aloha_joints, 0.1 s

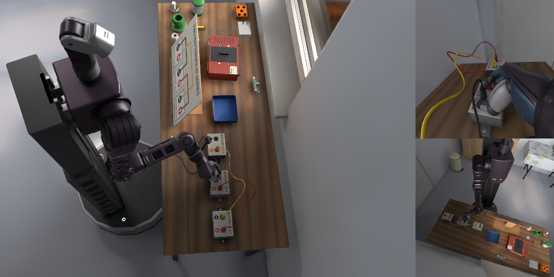R joints -14 -1 -1 108 119 77 -40, 368 -304 89, 68 -37 -63, -45 -89 4, 3, tips 14 26 91, 16 46 92, 5 38 52, -8 37 47, -18 36 43. Torso joints 726. Base. Camera 57 -622 1503, 22 31 -92, 90 -43 7
[-0.247, -0.020, -0.026, 1.883, 2.085, 1.341, -0.697, 0.04, 0.014, 0.026, 0.091, 0.016, 0.046, 0.092, 0.005, 0.038, 0.052, -0.008, 0.037, 0.047, -0.018, 0.036, 0.043, 0.726, 0.000, 0.000, 0.000]

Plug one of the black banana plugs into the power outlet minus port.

[-0.248, -0.020, -0.024, 1.884, 2.090, 1.339, -0.695, 0.00, 0.015, 0.039, 0.084, 0.019, 0.031, 0.082, 0.005, 0.038, 0.052, -0.009, 0.037, 0.047, -0.018, 0.036, 0.043, 0.726, 0.000, 0.000, 0.000]
